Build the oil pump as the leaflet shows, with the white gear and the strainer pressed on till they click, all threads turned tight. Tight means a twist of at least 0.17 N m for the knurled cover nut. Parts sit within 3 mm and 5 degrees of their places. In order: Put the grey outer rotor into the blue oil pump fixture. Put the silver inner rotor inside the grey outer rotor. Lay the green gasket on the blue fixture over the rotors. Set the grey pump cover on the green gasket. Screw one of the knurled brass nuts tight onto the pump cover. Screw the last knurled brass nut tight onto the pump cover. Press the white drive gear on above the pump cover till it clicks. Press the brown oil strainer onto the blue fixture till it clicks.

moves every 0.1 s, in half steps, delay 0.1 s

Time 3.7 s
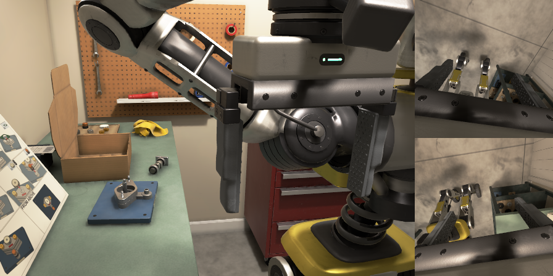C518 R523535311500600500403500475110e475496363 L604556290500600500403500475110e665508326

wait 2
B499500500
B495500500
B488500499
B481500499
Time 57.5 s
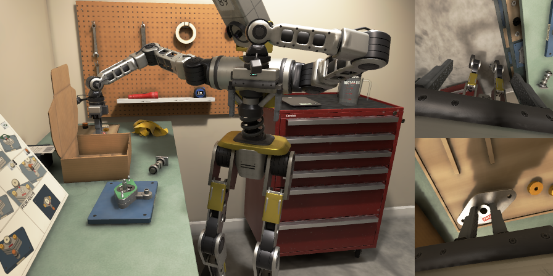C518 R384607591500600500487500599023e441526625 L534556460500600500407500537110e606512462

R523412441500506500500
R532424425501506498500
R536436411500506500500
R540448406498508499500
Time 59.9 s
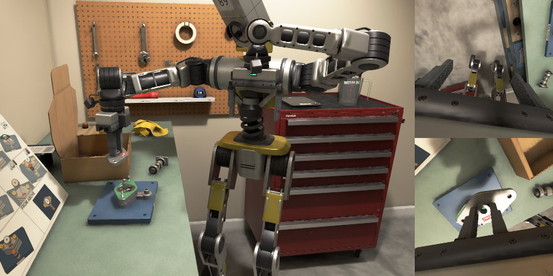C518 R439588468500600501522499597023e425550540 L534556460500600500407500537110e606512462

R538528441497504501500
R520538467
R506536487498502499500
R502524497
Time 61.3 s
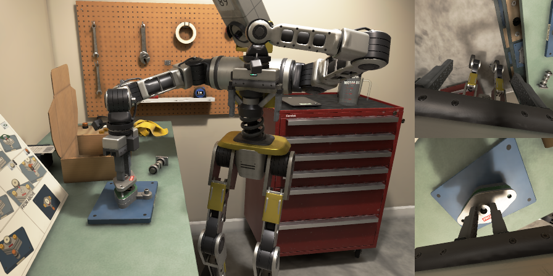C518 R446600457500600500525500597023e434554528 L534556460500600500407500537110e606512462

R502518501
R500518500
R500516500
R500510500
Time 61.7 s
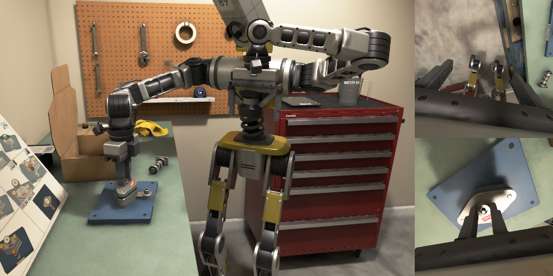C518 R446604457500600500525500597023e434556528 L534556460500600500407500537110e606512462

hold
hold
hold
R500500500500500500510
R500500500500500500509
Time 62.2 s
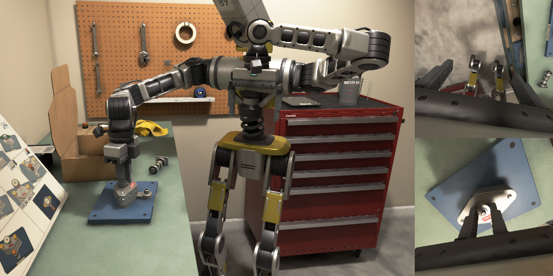C518 R446605457500600500525500597023e434556528 L534556460500600500407500537110e606512462

hold
hold
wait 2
R500476500
R498452506
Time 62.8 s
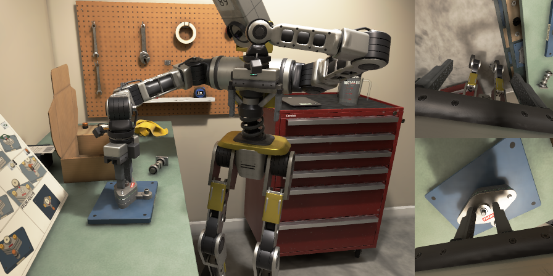C518 R446605457500600500525500597032e434556528 L534556460500600500407500537110e606512462

R487442530500504500500
R473450557500508500500
R462468583500510500500
R458484597500510500503
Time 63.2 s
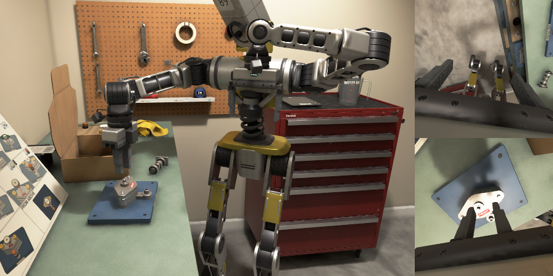C518 R443594463500600500527500596032e429552533 L534556460500600500407500537110e606512462

R456494600503510499500
R456496600503510499500
R456496600501510498500
R456494600500512500500
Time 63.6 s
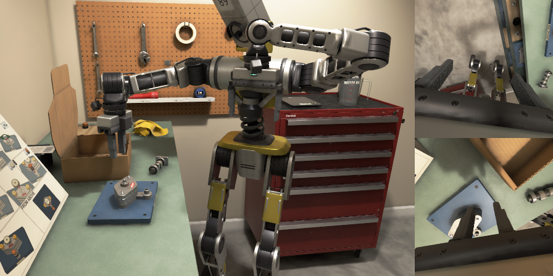C518 R434592484500600500534500594035e420551553 L534556460500600500407500537110e606512462

R456494600500512500500
R456496600501510498503
R456494600501510498500
R456494600502512501500
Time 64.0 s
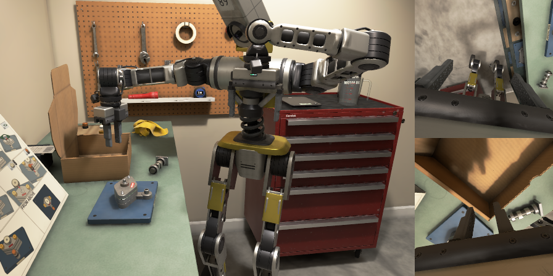C518 R425591506500600499542501591038e417546577 L534556460500600500407500537110e606512462

R456494600502512501500
R456494600501510498500
R455494602501510498500
R456494600500510500503
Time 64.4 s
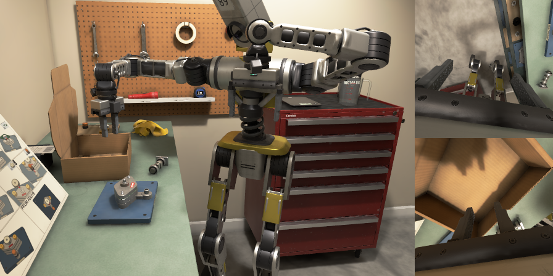C518 R416590527500600500549500587038e422536599 L534556460500600500407500537110e606512462

R456496600500512500500
R456494600500512500500e550466568
R455494602502512501500
R456494600502510501500
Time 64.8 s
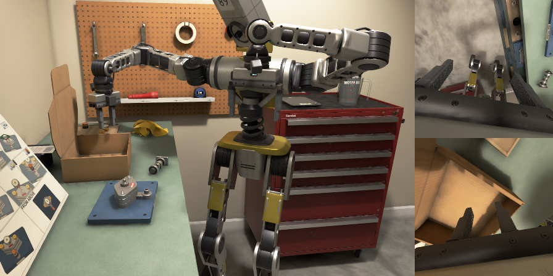C518 R406588549500600500556500583041e432525616 L534556460500600500407500537110e606512462

R456494600500510500500
R456494600500510500504
R456494600500512500500
R456496600500512500503
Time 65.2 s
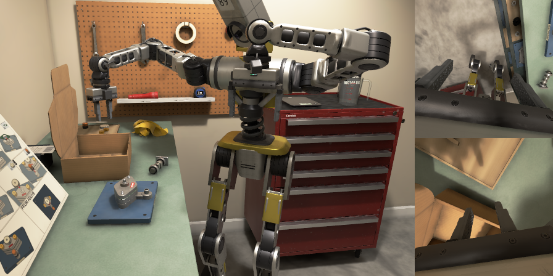C518 R397587571500600499563500578043e443520626 L534556460500600500407500537110e606512462

R456502600503510499500
R456508600503510499500e516510516
R458520597500510500500e509514511
R459532596500510500500e503516507
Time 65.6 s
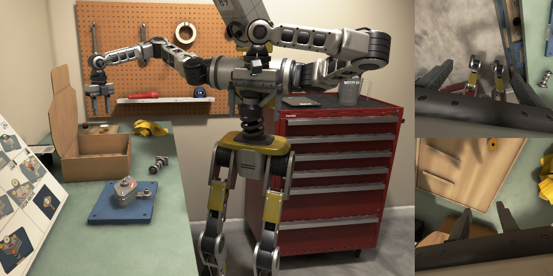C518 R388587592500600500569500573046e448520630 L534556460500600500407500537110e606512462

R461544589502510501500
R463554579502510501500
R473560557
R484560535502504501500
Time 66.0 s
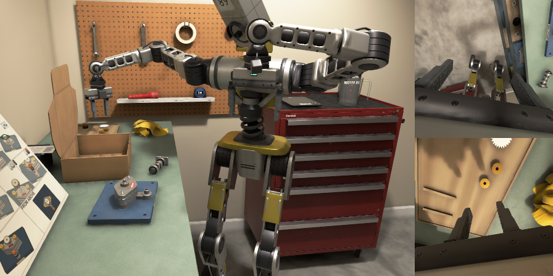C518 R380596611500600500574500567046e447524631 L534556460500600500407500537110e606512462

R492554516
R498544506
R500524500
hold
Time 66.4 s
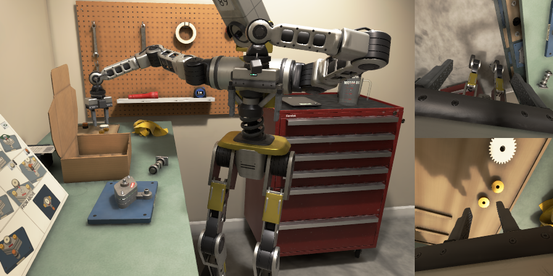C518 R378608616500600500575500566046e444528629 L534556460500600500407500537110e606512462

R500500500
hold
hold
R500520500500500500490
R500538500500500500488
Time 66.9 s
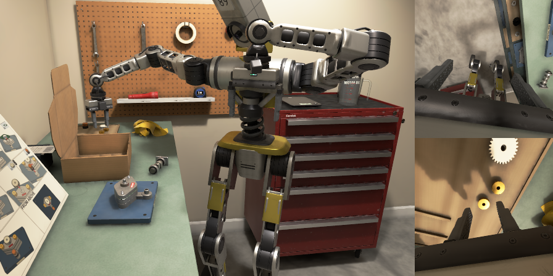C518 R378609616500600500575500566046e444528629 L534556460500600500407500537110e606512462

R498540499
R501530498
hold
R500504500
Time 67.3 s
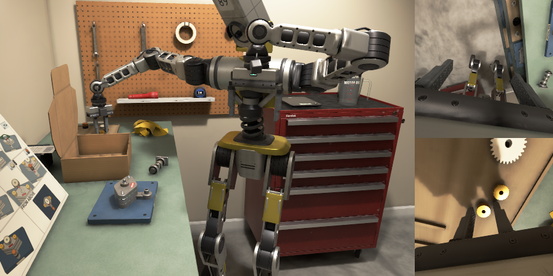C518 R378617616500600501575500566034e442531628 L534556460500600500407500537110e606512462

Re501510503
hold
hold
R500500500500500500485
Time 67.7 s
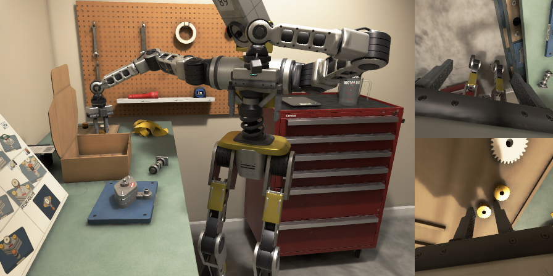C518 R378617616500600500575500566034e442532628 L534556460500600500407500537110e606512462

hold
hold
hold
hold
R500500500500500500493
R500500500500500500504
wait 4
R500476500
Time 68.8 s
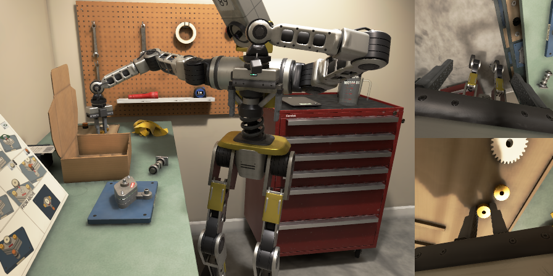C518 R378617616500600500575500566023e442532628 L534556460500600500407500537110e606512462

R502450497
R507426486500496500500
R513414470498492499500
R521412451500488500500
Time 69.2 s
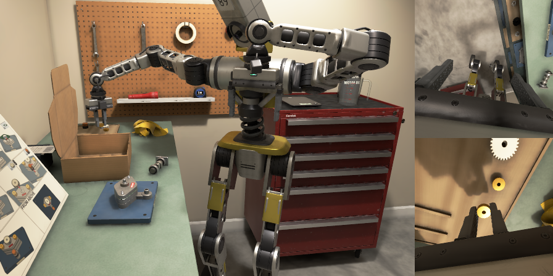C518 R379605614500600500574500568023e445528629 L534556460500600500407500537110e606512462

R528420434500484500500
R532430420500482500500e511480502
R536440416498480499500
R536454411498478499500
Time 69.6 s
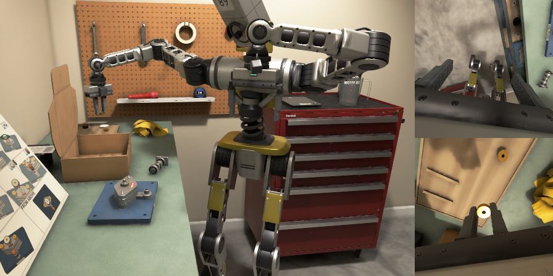C518 R385589600499600500565500576023e448521631 L534556460500600500407500537110e606512462

R540468406498476499500
R542484400501476498500
R543496398501474498500
R543500398498474499500
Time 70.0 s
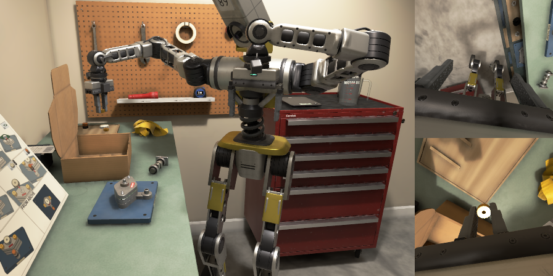C518 R393583579500600501551499586023e446519628 L534556460500600500407500537110e605512462

R542500400498476499500e461520471
R542500400500476500500
R543500398500474500500
R543502398500474500500
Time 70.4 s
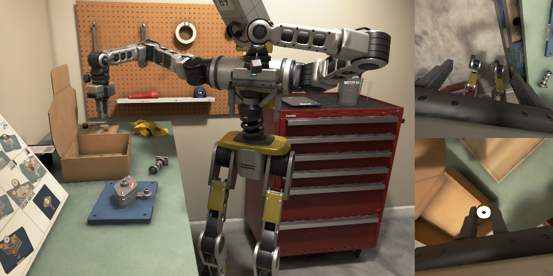C518 R402583558500600501534499594023e438522622 L534556460500600500407500537110e606512462

R543502398498476499500
R543502398498474499500
R544502400498474499500
R544504400500474500500
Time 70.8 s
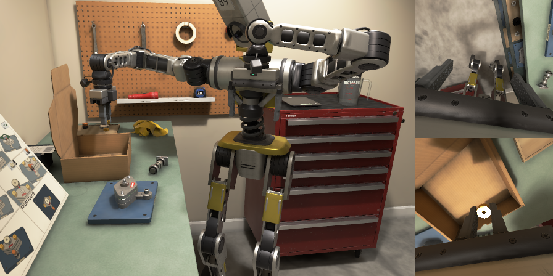C518 R411583536500600500515500599023e427529608 L534556460500600500407500537110e606512462

R544506400500472500500
R546508401499472502500
R548510402499474502500
R549512403500478500500
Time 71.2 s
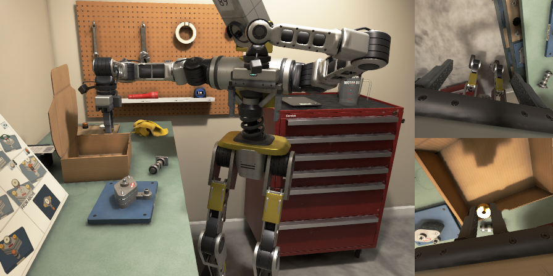C518 R420585515500600500495500600023e418542588 L534556460500600500407500537110e606512462

R551514404498478499500e499532398
R553518405498478499500e507524401
R553520408499476502500e516524399
R555524409500476500500e523526402
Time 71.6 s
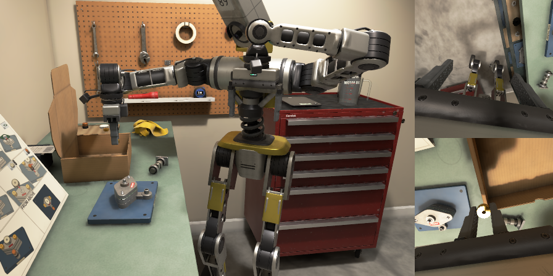C518 R431588494500600500479500598023e418550565 L534556460500600500407500537110e606512462

R555526409498476499500
R553526412498478499500
R549526422499478502500
R533534448499486502500
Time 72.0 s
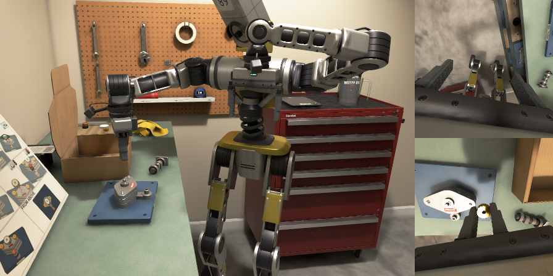C518 R442593475500600501463500593023e424554545 L534556460500600500407500537110e606512462

R515540474498494499500
R503536492498498499500
R501524498
R502512501
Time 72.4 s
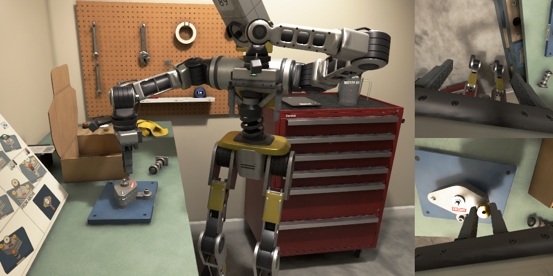C518 R445601469500600500458500591023e428557538 L534556460500600500407500537110e606512462

hold
hold
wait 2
R498502499
R498506499
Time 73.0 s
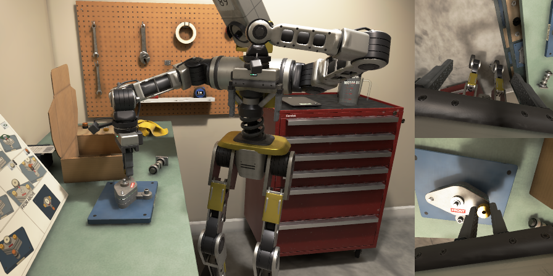C518 R446602470500600500458500591023e428558539 L534556460500600500407500537110e606512462

R500508500
R500508500
R500506500
R500506500500508500500
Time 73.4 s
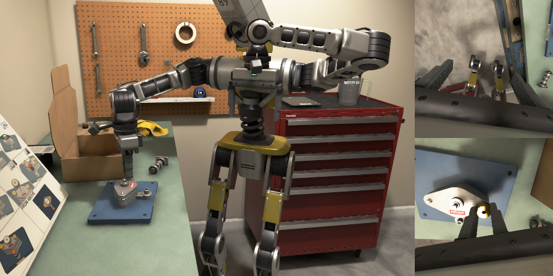C518 R445603470500600500458500591023e428558539 L534556460500600500407500537110e606512462

R500504500500542500500
R500502500500582500500
R500502500500602500500
R500502500500604500500
